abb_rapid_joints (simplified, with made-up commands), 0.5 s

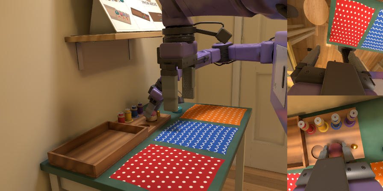R joints 89 43 83 108 -95 -91 107, 572 -153 54, 49 -9 -87, -16 -99 0, 45. L joints 157 66 49 128 -20 -115 82, 360 250 231, 0 0 -100, -17 -99 0, 94. Torso joints 646. Base. Camera 252 758 373, 34 -91 -24, -94 -34 -5
T_ROB_R: MoveAbsJ [89.1,43.2,83.3,107.7,-95.4,-91.3,106.5], v10, fine, tool0;
T_ROB_R: g_MoveTo 44.9;
T_ROB_L: MoveAbsJ [156.9,66.1,49.1,127.9,-19.9,-115.5,82.5], v10, fine, tool0;
T_ROB_L: g_MoveTo 94.0;
Set_torso [646.5];
Set_base [0.0,0.0,0.0];

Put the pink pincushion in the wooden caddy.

T_ROB_R: MoveAbsJ [87.7,43.1,84.0,107.5,-96.4,-91.3,106.5], v20, fine, tool0;
T_ROB_R: g_MoveTo 41.9;
T_ROB_L: MoveAbsJ [157.0,66.0,49.1,127.8,-19.8,-115.6,82.5], v10, fine, tool0;
Set_base [-0.2,0.0,0.0];
